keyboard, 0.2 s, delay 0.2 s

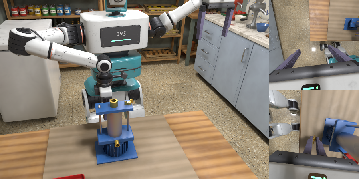R -116 621 821, 0 100 0, 19 -1 -98, 16. L 348 284 979, 0 100 0, -93 0 -36, 128. Base. Camera 732, 1 50 86, 100 -2 0

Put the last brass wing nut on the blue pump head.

R> a1 r43 s14 q1 x16
